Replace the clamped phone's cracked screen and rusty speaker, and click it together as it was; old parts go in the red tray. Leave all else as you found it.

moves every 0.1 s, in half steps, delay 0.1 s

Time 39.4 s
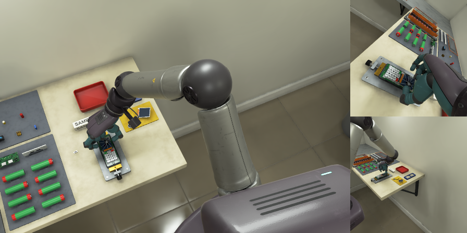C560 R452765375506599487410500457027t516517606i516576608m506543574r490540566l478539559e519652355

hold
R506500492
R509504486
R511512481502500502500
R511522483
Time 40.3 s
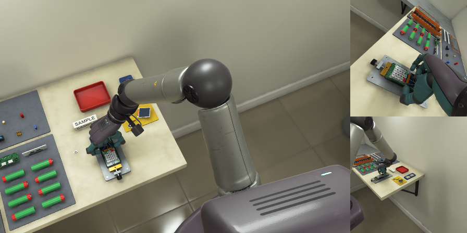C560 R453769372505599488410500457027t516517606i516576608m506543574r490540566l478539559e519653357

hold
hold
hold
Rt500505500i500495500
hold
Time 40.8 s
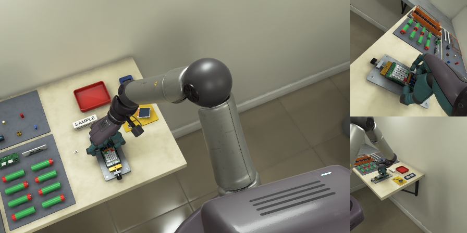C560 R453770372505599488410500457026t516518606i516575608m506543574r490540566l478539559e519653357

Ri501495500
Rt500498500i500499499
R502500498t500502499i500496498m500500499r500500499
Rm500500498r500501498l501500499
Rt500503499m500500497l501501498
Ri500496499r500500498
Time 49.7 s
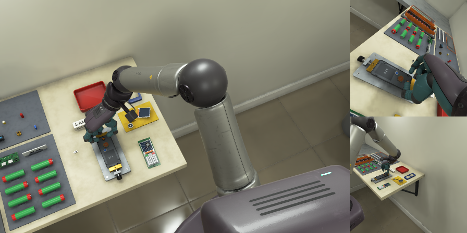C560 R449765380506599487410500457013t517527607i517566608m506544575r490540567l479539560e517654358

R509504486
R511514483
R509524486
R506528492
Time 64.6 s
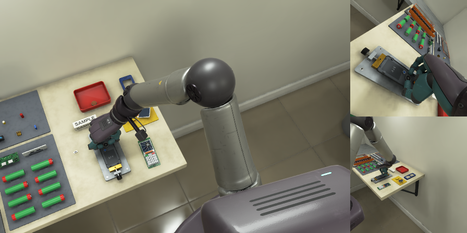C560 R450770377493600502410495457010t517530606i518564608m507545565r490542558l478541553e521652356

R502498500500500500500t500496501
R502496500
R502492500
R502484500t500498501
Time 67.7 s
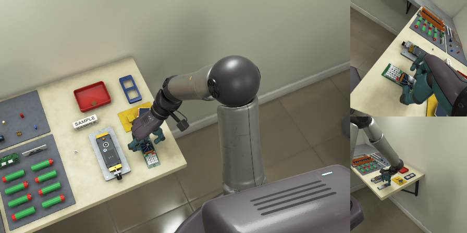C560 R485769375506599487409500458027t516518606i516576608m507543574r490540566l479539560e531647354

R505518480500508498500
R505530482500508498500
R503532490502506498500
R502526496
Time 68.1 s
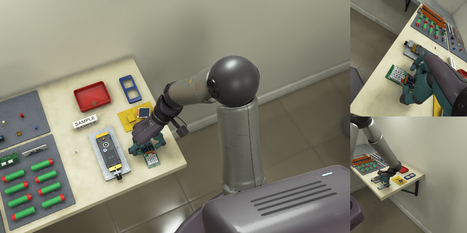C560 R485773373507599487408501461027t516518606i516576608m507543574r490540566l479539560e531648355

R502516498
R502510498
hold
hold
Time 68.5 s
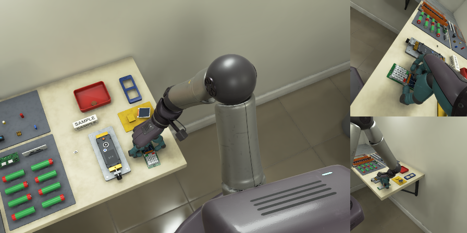C560 R485775373507599487408502462027t516518606i516576607m507543574r490540566l479539560e530649356

hold
Rt501510500i501490501
Rt500504499i501496499r500500499l500500499
Rt500508499i501492498m500500497r500500497l501500497
Rt501511497i502490496
Rm500500497r500500497
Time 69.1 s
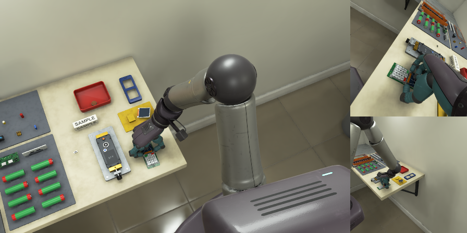C560 R485775372507599487408502462022t517521606i517573607m507543572r490540564l479539558e530649356

Rm500500497r500500497l501500497
Ri501490497m500500497
Rm500500497r500500497
Rm500500497r500500497l500500498
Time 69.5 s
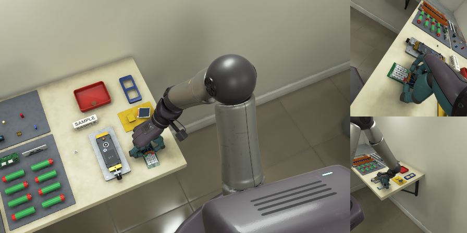C560 R485775373507599487408502462022t517521606i517573607m507543569r490540561l479539555e530649356

hold
Rm500500497r500501497l500501498
R502498500
R502492500
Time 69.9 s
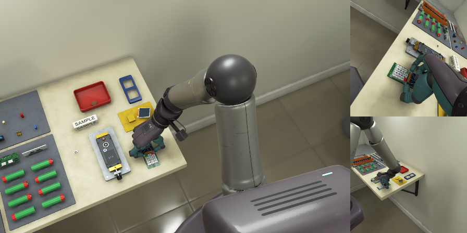C560 R485775372507599487408502462022t517521606i517573607m507543565r490541558l479540553e530649356

R502480500m500501498r499501499l500501499
R500470498t500507498i501493498
R490458499t500504498i501496499
R474454497m500501499r500501499l500501499
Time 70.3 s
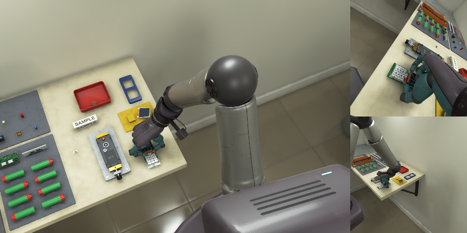C560 R485772372507599487408502462022t517521607i517573607m507544563r490542557l479541552e531646353

R446458499500498500500t500503499i500498500m500501500l500501500
R420468496500496500500m500500502r500501501l500500501
R400480495498494500500
R394490493498494500500e457522514
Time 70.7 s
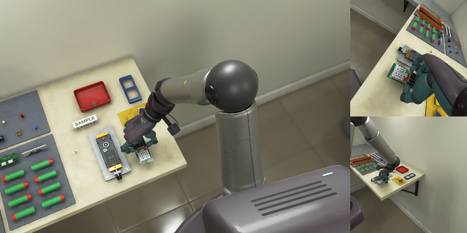C560 R475766372508599487408502461022t516521606i517573608m507545564r490542557l478541552e527646350

R396500495500494500500
R406506495
R430510496500496502500i500497499m500500501r500499501l501500501
R454512496
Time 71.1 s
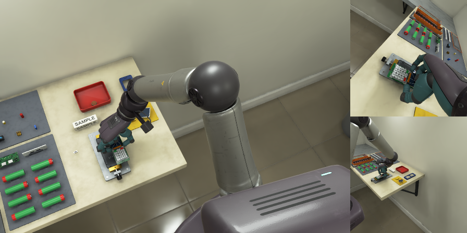C560 R457766372509599487409502458022t516521606i517573608m507545565r490543558l478541552e519650353

R478510499
hold
hold
hold
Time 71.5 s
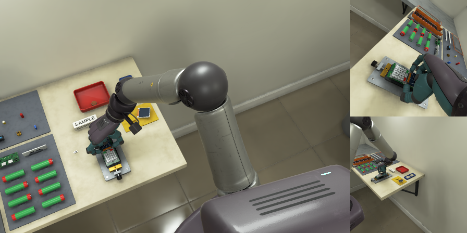C560 R453768371508599487410502457022t516521606i517573607m507545566r490542559l479541553e517652354

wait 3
R504498500
hold
hold
R506500502498502498500
R506504504494504496500
R506508504494504498500
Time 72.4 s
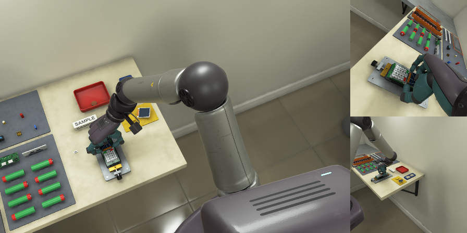C560 R454768372509599486409502458022t516521606i517573607m507545566r490542559l479541553e517652354

R504508502
R504506500498502500500
R502504498
Rt501503499i501495499
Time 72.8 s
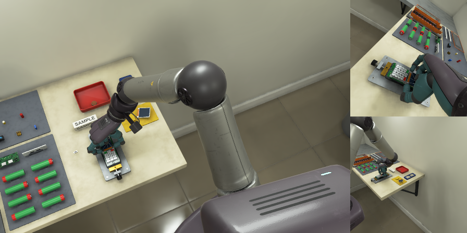C560 R454769372509598484409501459022t516522606i516573608m507545566r490542559l479541553e516653356

hold
hold
R502496500500498500500t500504499
R502494498500496500500
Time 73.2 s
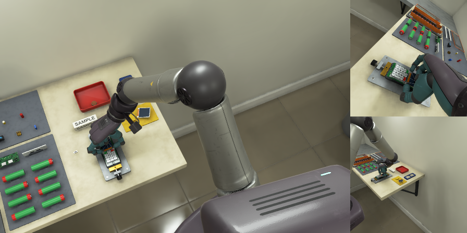C560 R454769372509598483409501459022t517521606i517573608m507545566r490542559l479541553e516653356

hold
hold
R502500500
R502502500
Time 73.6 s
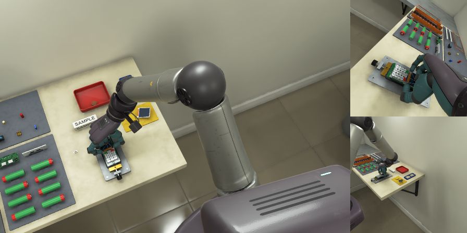C560 R454769372509598484410501457022t516521606i517573608m507545566r490542559l479541553e516653355

R502504500
hold
hold
R502504500m500499501
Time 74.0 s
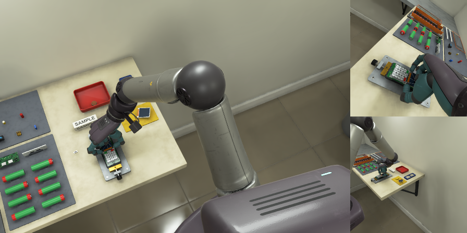C560 R454769372509598484410501457022t516521606i517573608m507545566r490542559l479541553e516654356

R502508500m500499502r500500502l500499501
R502512500t501504499m500499503l500499502
R504514500r500499503
R504518498m500500502l501500502
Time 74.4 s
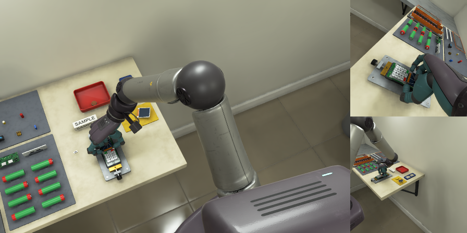C560 R453770372509598484410501457022t517521606i517573606m507543568r490541561l478540555e516654356

R504520498i500496500m500500502
R504522498r500500501
R504524498t499504500
R504526498m500500501r500500501l500499501
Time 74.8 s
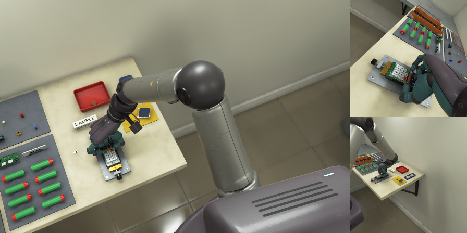C560 R453770372508598484410501457022t518521605i517573605m506543570r490541562l479540556e515654357

R504528498
R504530498
R504532498
hold
hold
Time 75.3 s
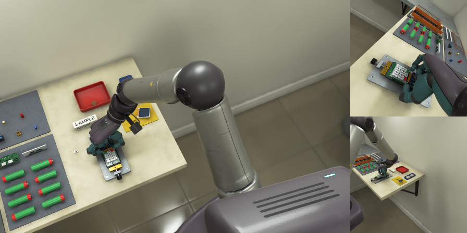C560 R453771372508598484410501457022t518521605i517573604m506543571r490541563l479539557e515655357

R504522498
R504514498
R504508498
R504502498
R504498498
R504494498m500500499r500500499
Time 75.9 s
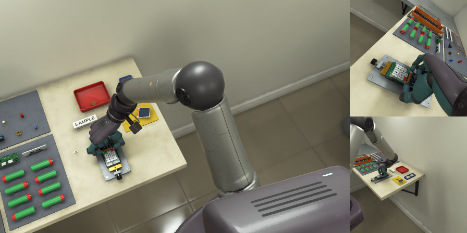C560 R453770372509598484410501457022t517521606i517572606m506543571r490541563l479539557e515654356

R504492498l500501499
R504492500t500505499
hold
R504494498m500500499r500500499
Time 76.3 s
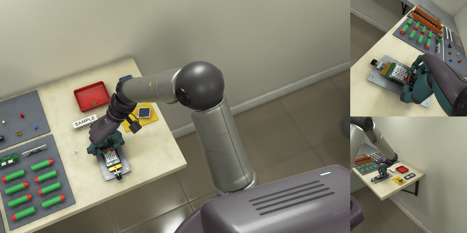C560 R453770372509598483410501457021t517521607i517573608m506543570r490541562l478540556e516654355

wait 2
Rt500503499
Rt500501500i500499500
Rt500499500i500501500
Rt499496500i499503500
Rt500496500i500504499
hold
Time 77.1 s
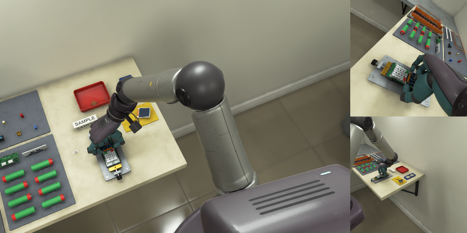C560 R454769372509598483410501457024t516520607i516575608m507543569r490541561l478540556e516653355

Ri500501500m500500503r500500502l500500501
Rt500499499m500500504l500500502
R502498502r500499503
R502492500m500500502r500500502e508498502
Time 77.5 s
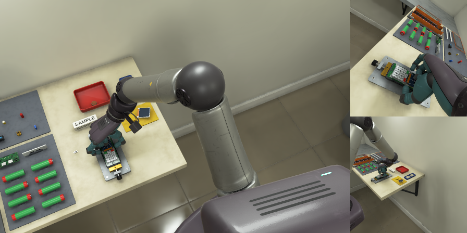C560 R454769372509598484410501457027t517518607i516577608m507543572r490541563l478540557e516653355

R502482502t500501500i500499499m500500502r500500503l501499502
R495474514502500502500r500500502l501500501
R487470529504500504500l500500501
R480476541504500506500l500500501
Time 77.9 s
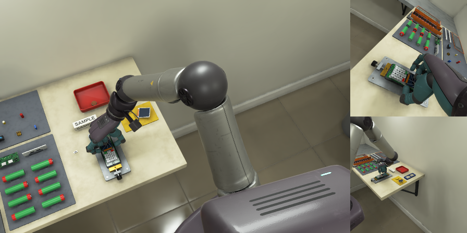C560 R453766373509598484410501457026t516518607i516576607m506543574r490540566l479540559e517652355

R480484543
R486494531502500504500
hold
R500498504
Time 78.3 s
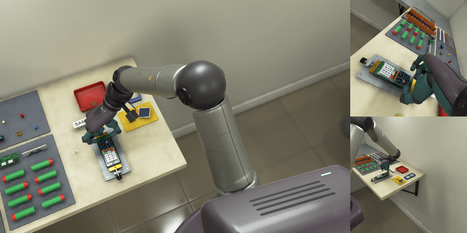C560 R450764380507599486410500457026t516519607i516576607m506543575r490540566l479539560e516654356

hold
hold
R506500492502500498500
R509504484
R511512479502500498500
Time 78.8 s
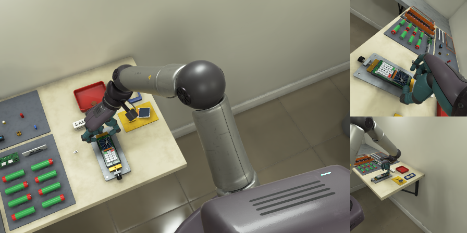C560 R450764379507599487410500457026t516519607i516576607m506543575r490540566l479539560e516653356

R509520482502500498500
R505522490
R504520494
R504514498
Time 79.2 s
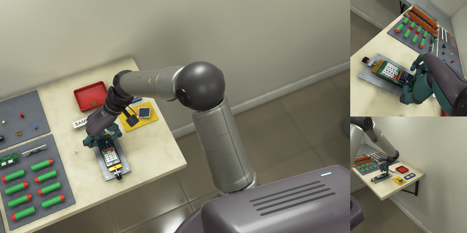C560 R451767377508599487410502457026t517519607i516576607m506543575r490540566l479539560e515654356

R504508500
hold
hold
R502500500
